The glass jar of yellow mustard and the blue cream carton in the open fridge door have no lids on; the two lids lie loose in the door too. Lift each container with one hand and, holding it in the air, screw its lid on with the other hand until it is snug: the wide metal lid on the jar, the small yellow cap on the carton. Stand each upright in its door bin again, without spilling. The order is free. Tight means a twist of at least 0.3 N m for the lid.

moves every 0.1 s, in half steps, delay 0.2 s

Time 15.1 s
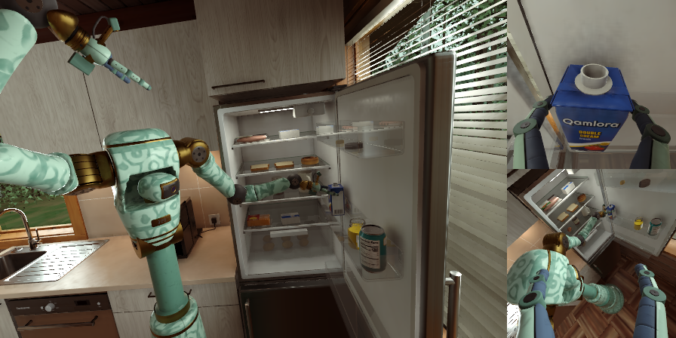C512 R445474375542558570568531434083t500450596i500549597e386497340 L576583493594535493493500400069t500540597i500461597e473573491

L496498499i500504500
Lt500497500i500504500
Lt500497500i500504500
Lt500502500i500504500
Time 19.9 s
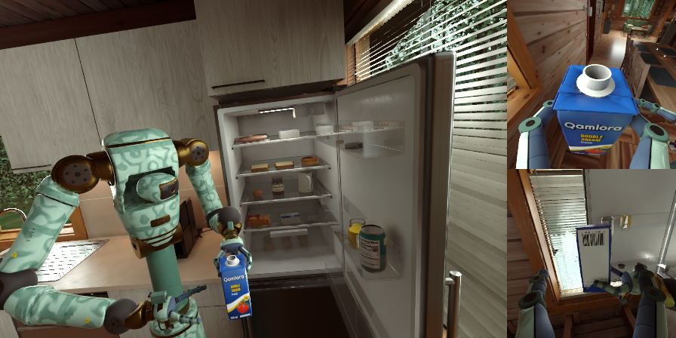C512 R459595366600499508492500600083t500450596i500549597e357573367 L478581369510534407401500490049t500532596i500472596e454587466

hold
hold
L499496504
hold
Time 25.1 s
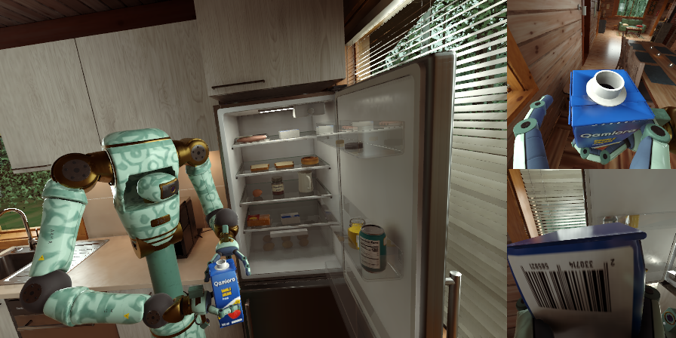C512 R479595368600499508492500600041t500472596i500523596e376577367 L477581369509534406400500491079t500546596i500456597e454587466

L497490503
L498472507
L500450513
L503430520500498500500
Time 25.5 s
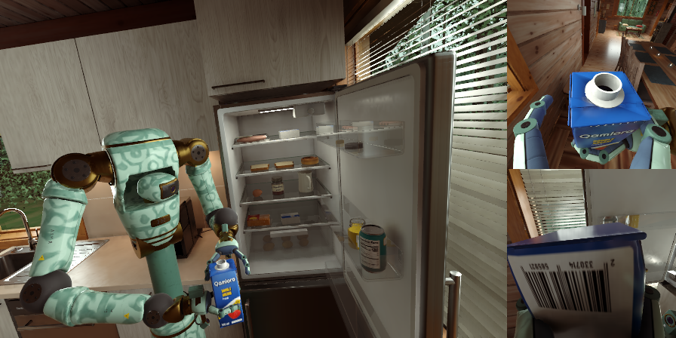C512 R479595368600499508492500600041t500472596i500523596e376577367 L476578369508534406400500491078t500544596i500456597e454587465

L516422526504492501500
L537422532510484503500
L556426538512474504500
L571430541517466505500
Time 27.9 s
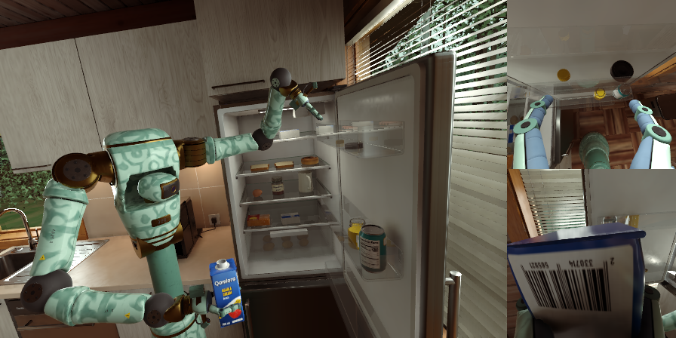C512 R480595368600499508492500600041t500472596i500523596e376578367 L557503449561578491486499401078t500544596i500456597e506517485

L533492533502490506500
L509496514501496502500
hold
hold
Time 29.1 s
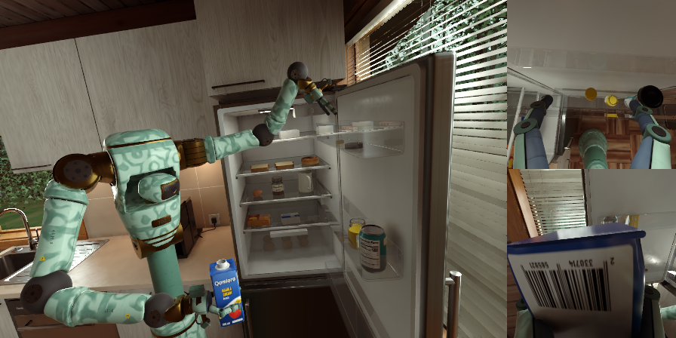C512 R480595368600499508492500600041t500472596i500523596e375578367 L565501457558581497495500400078t500544596i500456597e507514482

L527540497502500523500t500488500i500511500
L525558498502500531500i500511500
L515568499501500534500t500492500i500511500
L504566501500500532500t500495500i500504500
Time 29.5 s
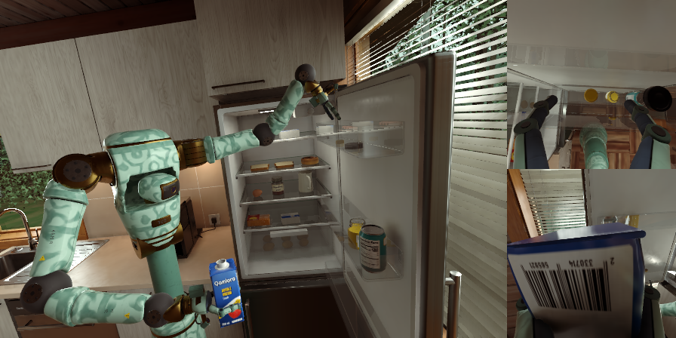C512 R480595368600500508492500600041t500472596i500523596e376578367 L570509456546589498495500400060t500535596i500464597e508514477

L498556501500500525500t500496500i500504500
L496540499502500516500t500502501
L494526500501500510500t500499501i500513499
L494512500500500506500t500499500i500503500
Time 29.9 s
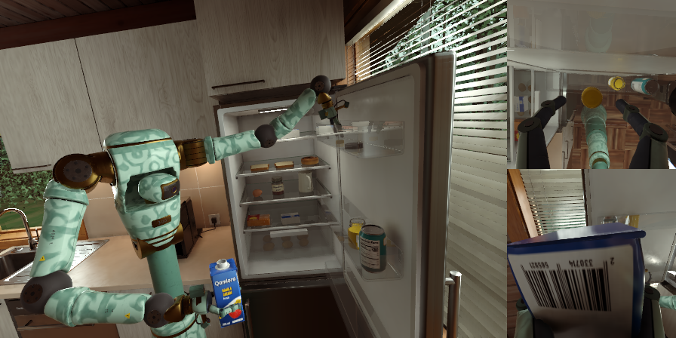C512 R480595368600499508492500600041t500472596i500523596e375578367 L571522456528596499495500400050t500530597i500470597e509515474

Lt500497499
Lt500497499
hold
Lt500495500i500505500
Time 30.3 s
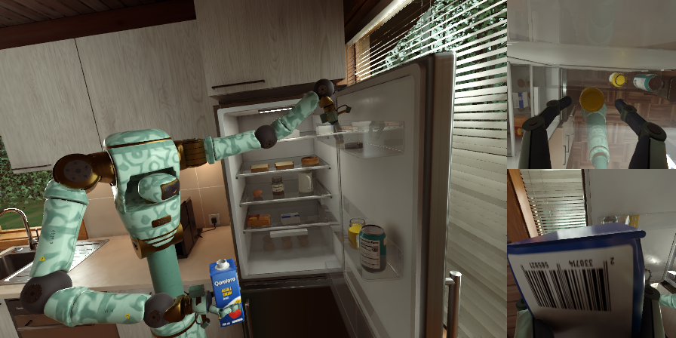C512 R480595368600499508492500600041t500472596i500523596e375578367 L571523456525597499495500400044t500528596i500474597e509516473

L496504501t500495500
L498508501t500495500
Lt500495500i500506500
L496500499t500495500i500506500
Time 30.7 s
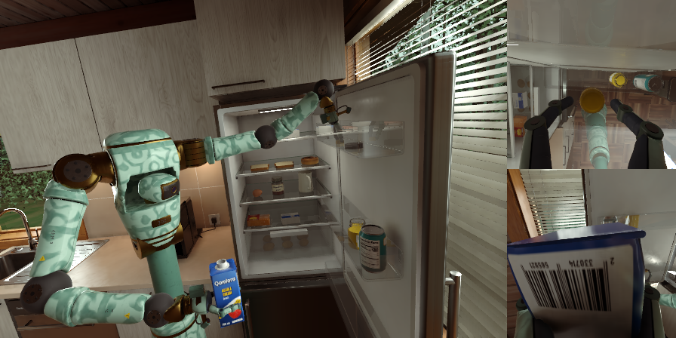C512 R480595368600499508492500600041t500472596i500523596e375578367 L572524456525597499495500400035t500523596i500478597e509516473

Lt500495500i500506499
Lt500495500i500506500
Lt500499500i500502500
Lt500493498i500512496
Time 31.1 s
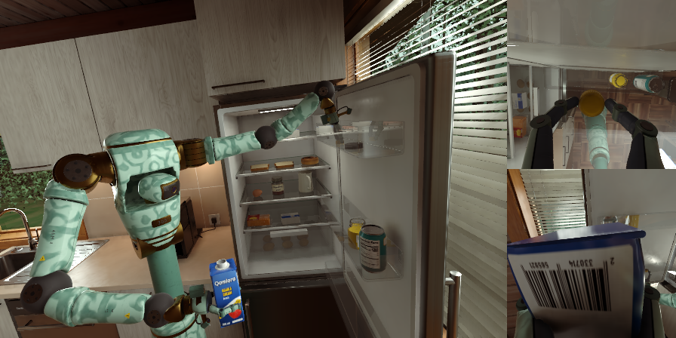C512 R480595368600499508492500600041t500472596i500523596e375578367 L572525456525597499495500400025t500518596i500483597e509516473

Lt500486494i500523489
Lt500480491i500528484
Li500526486
Li500527486
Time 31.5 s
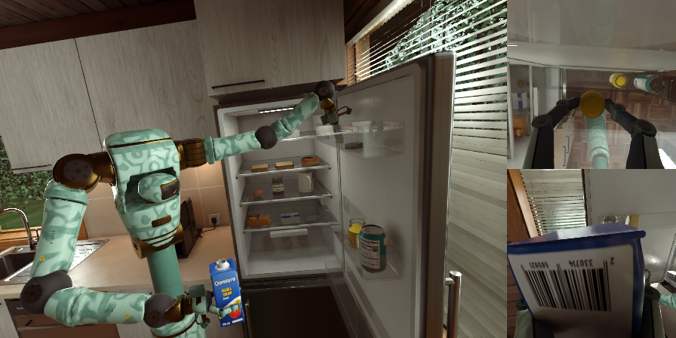C512 R480595368600499508492500600041t500472596i500523596e375578367 L572525456525597499495500400021t500517596i500485596e509516473

Ri500472490
hold
L494496500499500498500t500478489i500531481
L492480501499500492500t500471482i500538469
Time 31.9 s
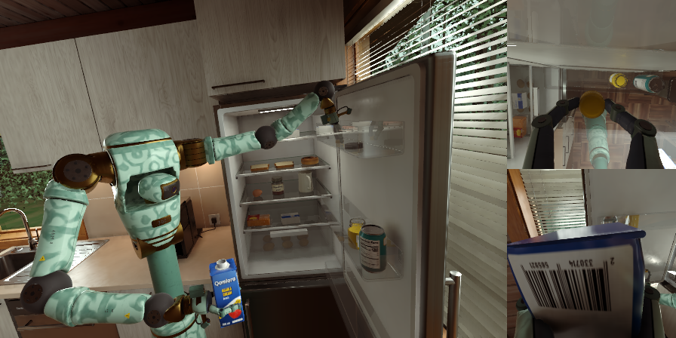C512 R480595368600499508492500600041t500472596i500523596e375578367 L572525456525597499495500400021t500517596i500485596e509516473

L492462501499500485500t500470481i500539467
L492442501499500479500
L491428499500500475500
L492422501499500473500
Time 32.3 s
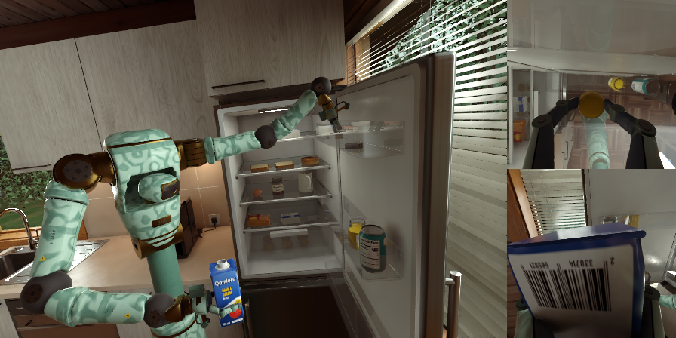C512 R480595368600499508492500600041t500472596i500523596e375578367 L571517456535594498495500400020t500516595i500485596e509515475

L485426501500502477500
L455450503502510489500e494488525
L422476502504520501500e481488566
L399494491507526508500e469482581
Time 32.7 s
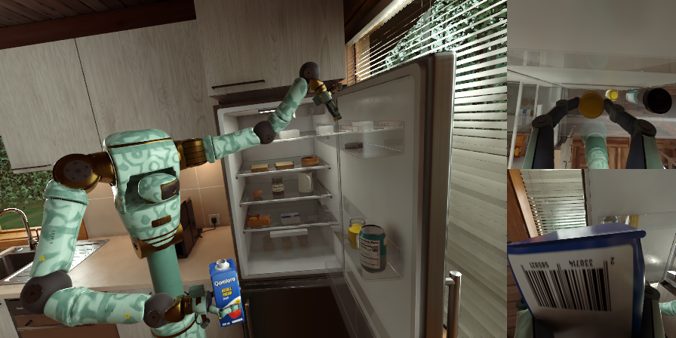C512 R480595368600500508492500600041t500472596i500523596e375578367 L568503456549587497492501400020t500516595i500485596e508511477

L389506473506528511500e470480566
L396516445507528513500e480484534
L406522419507528513500e496486501
L415522409506528511500
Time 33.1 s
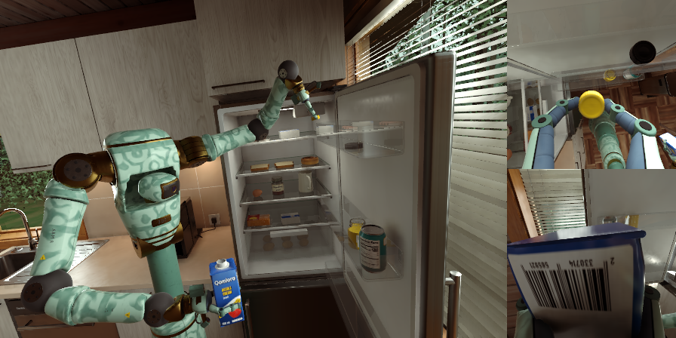C512 R479595369600499508492500600041t500472596i500523596e376578367 L546504451542591492472504404020t500516595i500485596e502508491

L420522411505528509500
L417522415503528508500
L412524412503528508500
L412528412503530508500
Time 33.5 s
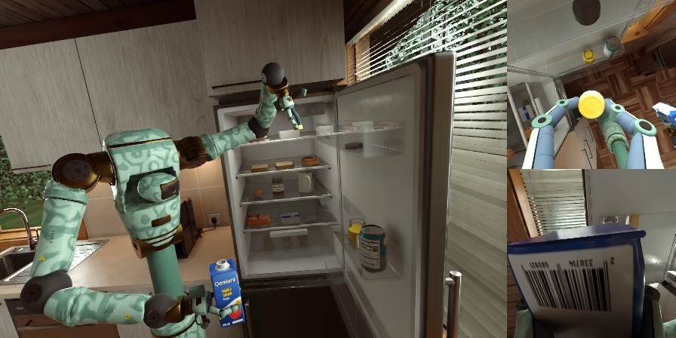C512 R480595368600500508492500600041t500472596i500523596e376578367 L529509431533594488452505412020t500516595i500485596e504506486

L414536411503530508500e514486449
L415546415501528508500e512490445
L417552419501528508500e512496443
L415556422500530506500e512502437
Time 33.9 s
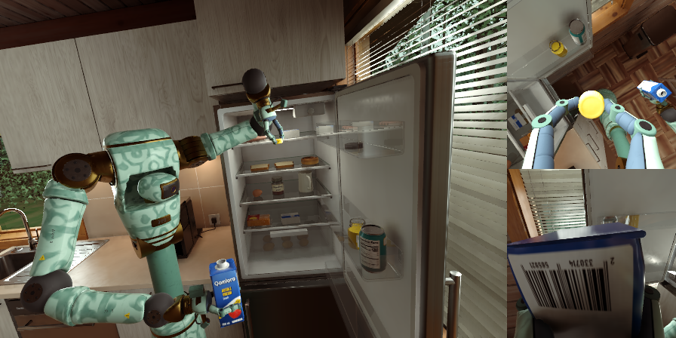C512 R480595368600499508492500600041t500472596i500523596e376577367 L511518412525596483434504425020t500516595i500485596e507504476

L416558423500530506500e509504429
L421558426500528506500e506506428
L424556429498528505500
L422558428498530505500
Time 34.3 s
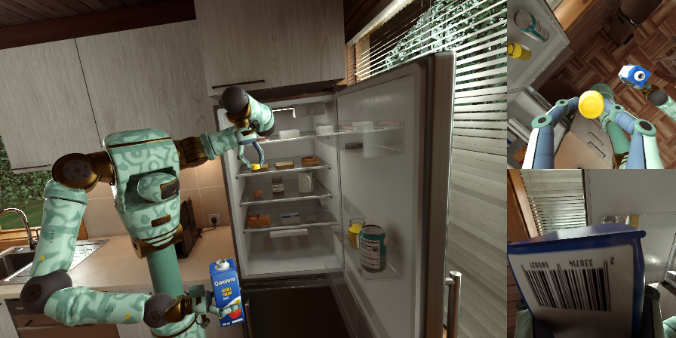C512 R480595368600499508492500600041t500472596i500523596e376578367 L494531395516597480419500441020t500516595i500485596e508504461

L422562428498530505500
L435574440496530506500
L451586458495530504500
L474594480495528504500
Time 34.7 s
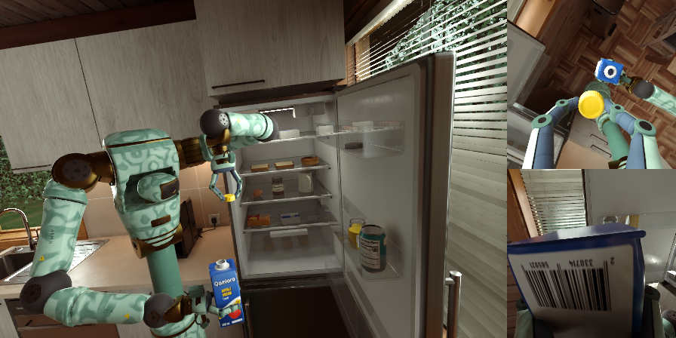C512 R479595368600499508492500600041t500472596i500523596e376578367 L478545380506597475408496460020t500516595i500485596e507509444

L490590495495528504500e504550501
L499558503497518503500e505532509
L499520504498506501500e501508504
hold
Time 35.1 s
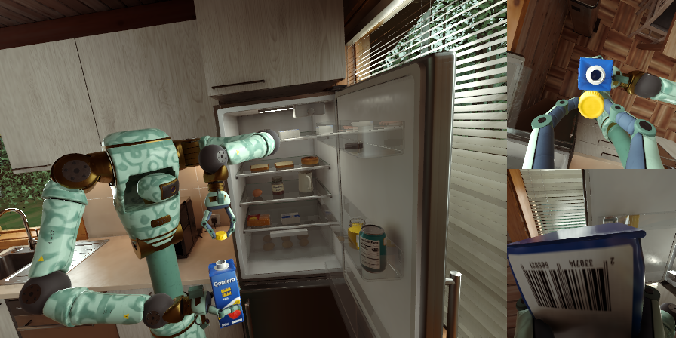C512 R479595368600499508492500600041t500472596i500523596e375578367 L475562377499596472403492478020t500516595i500485596e508519442

hold
hold
hold
L499498503
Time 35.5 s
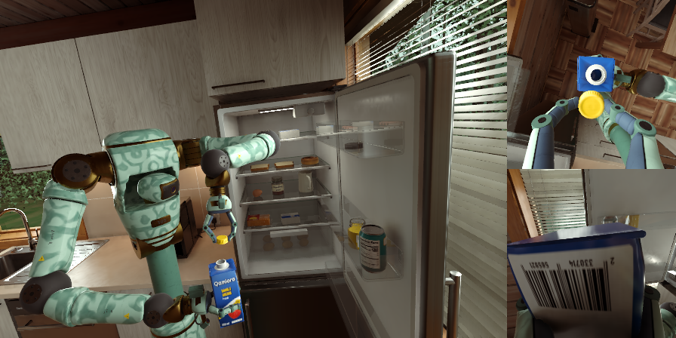C512 R479595368600499508492500600041t500472596i500523596e375578367 L475563377499596472403492478020t500516595i500485596e508519443

L501498504
hold
hold
hold
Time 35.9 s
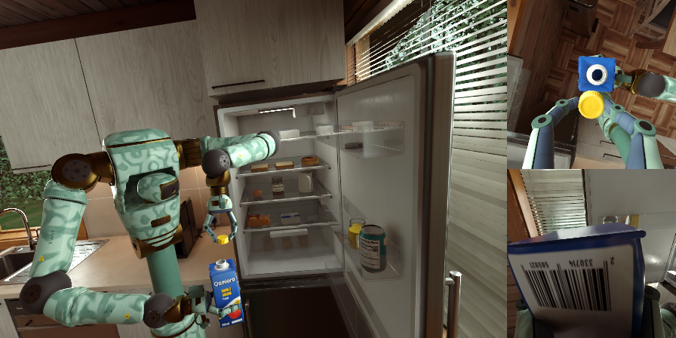C512 R479595368600499508492500600041t500472596i500523596e375578367 L475563377499596472403492478020t500516595i500485596e508519443

L494506489496500495500
L490514478494500489500
L489518470493500487500
L489520470493500487500
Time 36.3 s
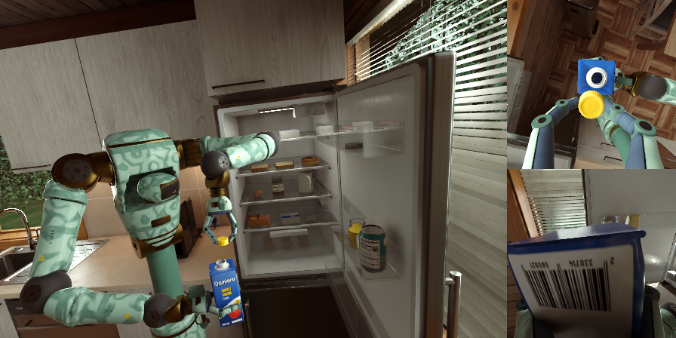C512 R479595368600499508492500600041t500472596i500523596e375578367 L475564374502595470402495479020t500516595i500485596e507519440

L491520480495498491500
L495518493
L498510501
hold
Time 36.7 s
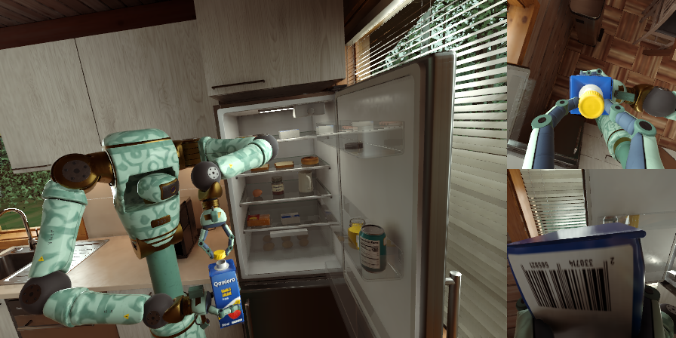C512 R479595368600499508492500600041t500472596i500523596e375578367 L473569369508594467403501478020t500516595i500485596e506522435

hold
hold
L499498503
L501500502
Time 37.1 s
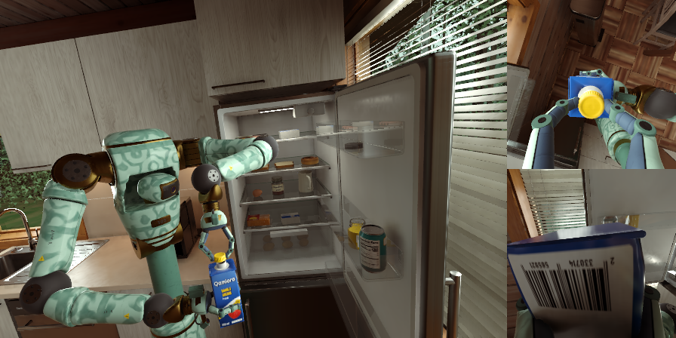C512 R479595368600499508492500600041t500472596i500523596e375578367 L473569369508594467403501478020t500516595i500485596e505522435

L501502502
L499506503
L498508501
L498508501
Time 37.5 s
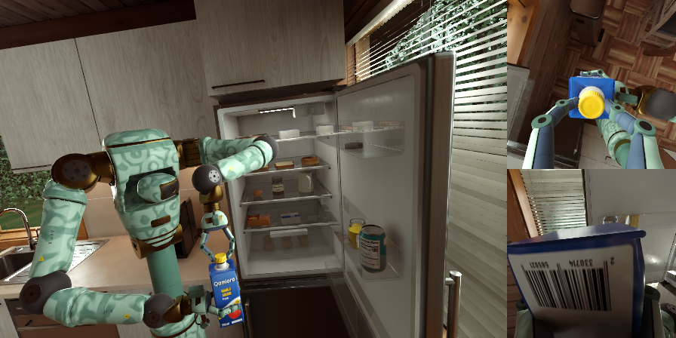C512 R479595368600499508492500600041t500472596i500523596e375578367 L474570369508594466403501478020t500516595i500485596e506522435

L499508503
L499506503
hold
hold
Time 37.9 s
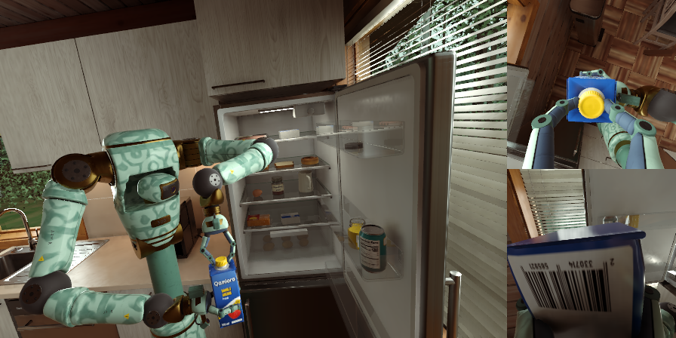C512 R479595368600499508492500600041t500472596i500523596e375578367 L474572369508594466403501478020t500516595i500485596e505523435

L499500503501544496500
L499500503504586492500
L499500503503602490500e504494511
L499500503503604490500
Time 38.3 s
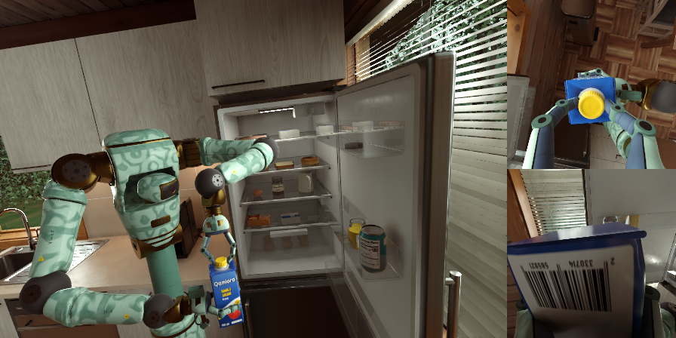C512 R479595368600499508492500600041t500472596i500523596e375578367 L474572369501594466400504508020t500516595i500485596e506523437

L501500502503606490500
L500500500503606490500
L498500501503604490500
L498500501503604490500
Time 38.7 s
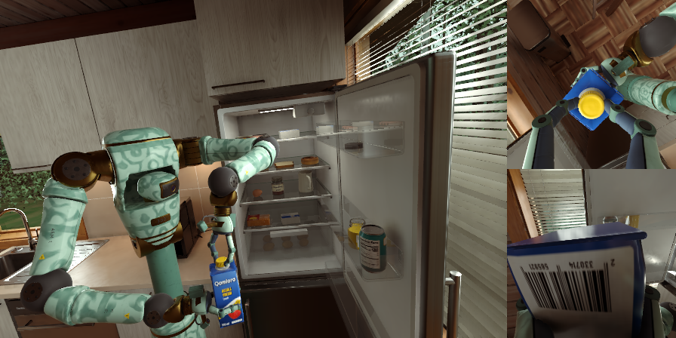C512 R479595368600500508492500600041t500472596i500523596e376577368 L474572369484595475435509576020t500516595i500485596e506523437

L498500501503606490500e486500467
L496500501503606490500
L496498501503606490500
L498500501504604492500
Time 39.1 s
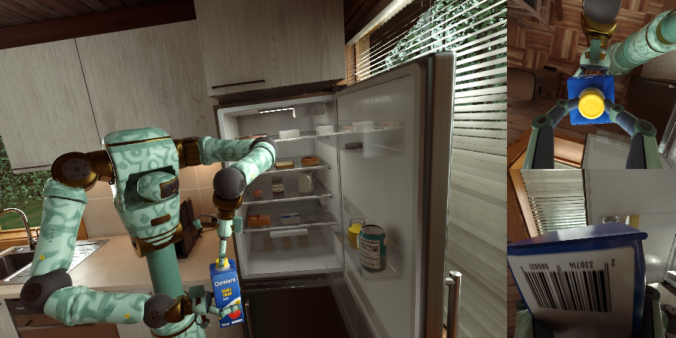C512 R480595368600499508492500600041t500472596i500523596e376577368 L474572369477597493507508599020t500516595i500485596e504523431

L498500501503604490500e480492460
Re503500490 L496500501503604490500
L496498501503606490500
L496498501503606490500
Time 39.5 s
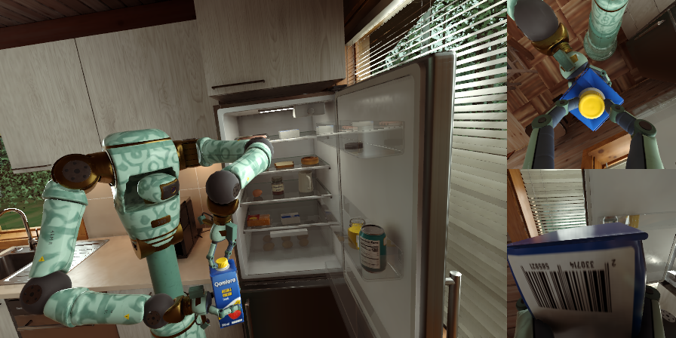C512 R479595368600499508492500600041t500472596i500523596e375578367 L474572369486598511575503566020t500516595i500485596e500521424

L497502503503604490500
L497500503503604490500
L497498503503604490500
L497498503503604490500e493486492
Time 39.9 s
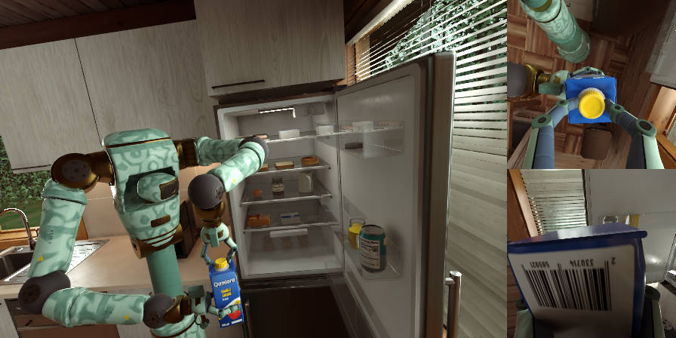C512 R479595368600499508492500600041t500472596i500523596e376577367 L474572369505598517600496494020t500516595i500485596e496520419

L499500503503604490500
L499500504504596492500
L499498504502560495500
L499498503499522498500
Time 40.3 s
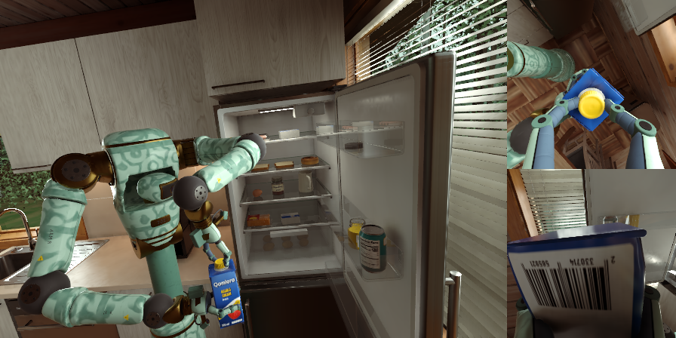C512 R479595368600499508492500600041t500472596i500523596e376577367 L474573369522597510568492428020t500516595i500485596e496518418

hold
hold
Lt500474485i500537472
Lt500480490i500532481
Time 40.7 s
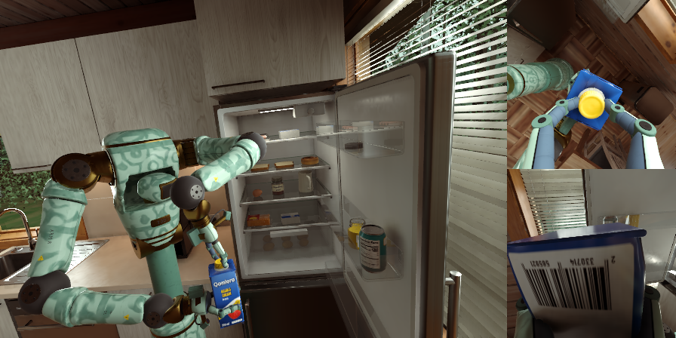C512 R479595368600499508492500600040t500472596i500523596e376577367 L474572369523597507561491421020t500516595i500485596e496518418

Lt500493501i500515498
Lt500517505i500484505
Lt500532501i500468501
Li500468498
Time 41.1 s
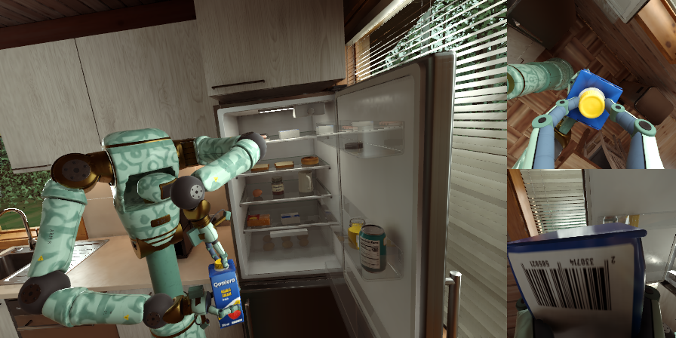C512 R479595368600500508492500600040t500472596i500523596e376577367 L474572369523597507561491421025t500519598i500483599e496518419

Lt500517497i500478496
Lt500508497
hold
L499498504497494499500t500498499i500505499
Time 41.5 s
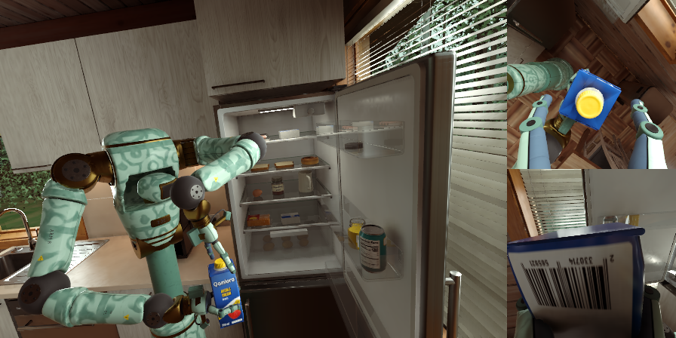C512 R479595368600499508492500600040t500472596i500523596e376577367 L474572369523597507561491421084t500548597i500452597e496518419

L499498504489460498500t500487496i500512496
L499498504480422498500t500487495i500511495
L499498503474404498500t500488492i500512490e504504505
L499498503474402498500t500487491i500511490
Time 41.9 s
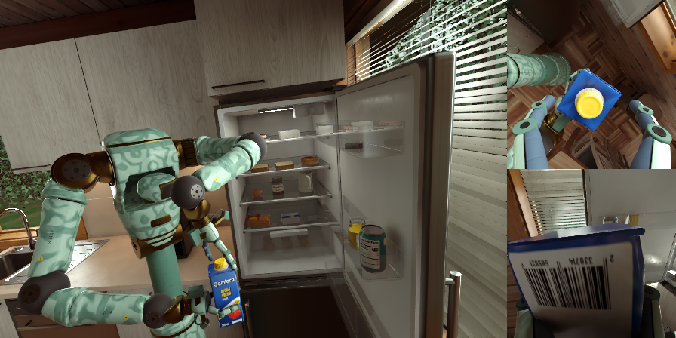C512 R479595368600499508492500600040t500472596i500523596e376577367 L474572369522597506581485443066t500539594i500462595e496519419

L498496505477402500500t500489493i500510492
L498496505477400500500t500492496i500505496
L499496504477400500500i500503499e506506506
L499496504477400502500i500503500
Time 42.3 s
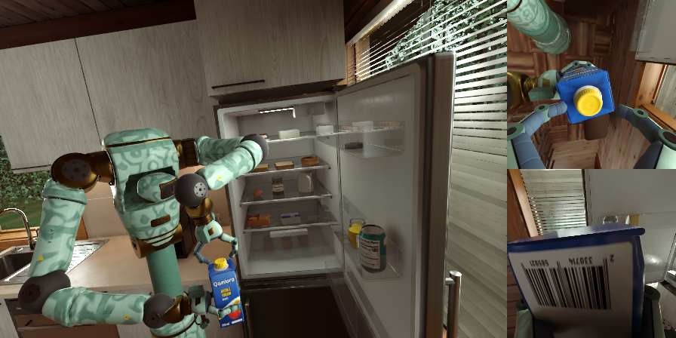C512 R479595368600499508492500600040t500472596i500523596e376577367 L474572369519598504597481515040t500525585i500474585e498520421

L499496503477398502500t500499500
L499498503480398503500e504506505
L499498504480400503500
L499496504480400503500
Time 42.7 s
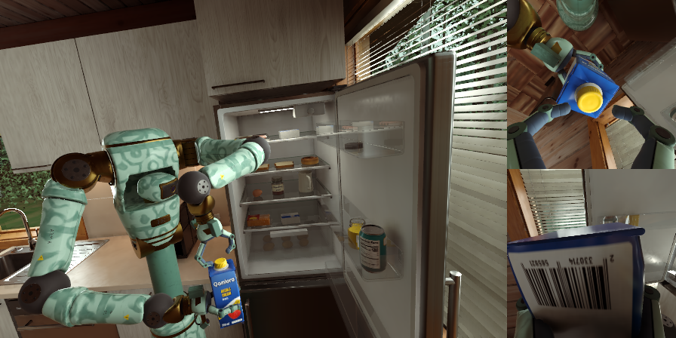C512 R479595368600499508492500600040t500472596i500523596e376577367 L474572369516599501560490580036t500524585i500477585e499521422

L497496503480400505500
L497496503483398506500
L499498504483398506500e505504507
L499498504483398506500
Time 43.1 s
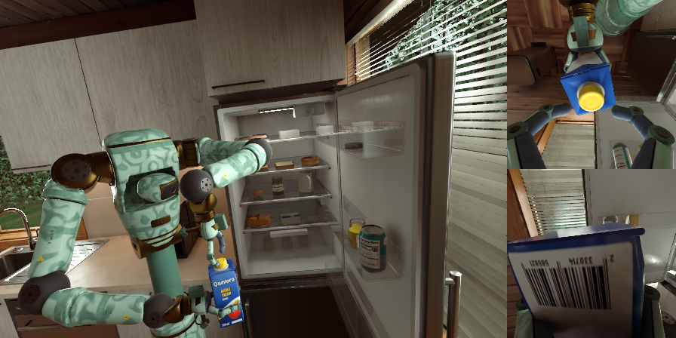C512 R479595368600499508492500600040t500472596i500523596e375577367 L474571369513599498489503599036t500523585i500477585e500523424

L497498503486400507500
L497498503486400509500
L497498503486398509500
L498500505486398509500
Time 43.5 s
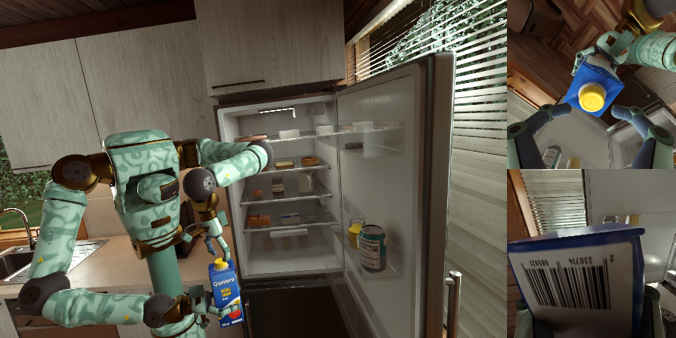C512 R479595368600499508492500600040t500472596i500523596e375578367 L473571369510599496424510565036t500523585i500477585e501525426

L497500503489398510500e503510508
L497500503489398510500
L497498503489398510500
L498500505491406512500
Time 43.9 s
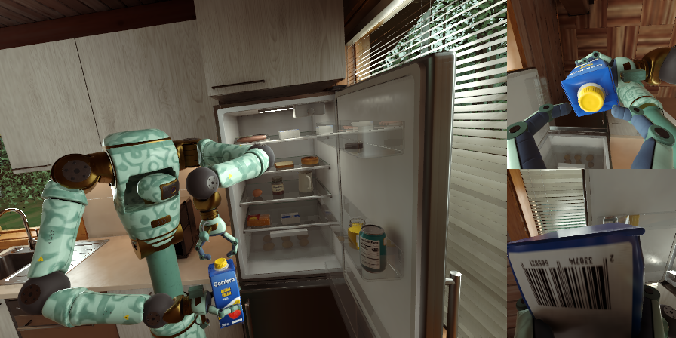C512 R479595368600499508492500600040t500472596i500523596e376577367 L473571369506600493400506494036t500523585i500477585e501528427

L499504503494442508500
L499510503497478503500
L498514501
L498514501
